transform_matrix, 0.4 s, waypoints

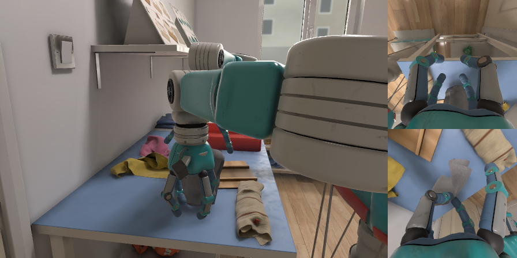R 473 8 166, 6 0 -100, 7 100 1, 0, tips 0 -7 120, 76 0 122, 0 6 119, -85 0 118. L 468 197 110, 0 0 -100, 74 67 0, 44, tips 0 29 123, 29 0 123, 0 -29 123, -29 0 123. Base. Camera 405 646 371, 12 -96 -24, -99 -13 0
right matrix: -0.995 0.070 0.065 0.473 0.070 0.998 0.002 0.008 -0.064 0.006 -0.998 0.166; gripper: 0.000; thumb: 0.000 -0.007 0.120; index: 0.076 0.000 0.122; middle: 0.000 0.006 0.119; ring: -0.085 0.000 0.118
left matrix: -0.673 0.740 -0.002 0.468 0.740 0.673 0.004 0.197 0.004 0.002 -1.000 0.110; gripper: 0.044; thumb: 0.000 0.029 0.123; index: 0.029 0.000 0.123; middle: 0.000 -0.029 0.123; ring: -0.029 0.000 0.123
base: 0.000 0.000 0.000

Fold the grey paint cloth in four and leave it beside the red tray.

right thumb: 0.000 0.008 0.110; middle: 0.000 -0.015 0.104
left gripper: 0.045; index: 0.030 0.000 0.123; middle: 0.000 -0.028 0.123; ring: -0.030 0.000 0.123
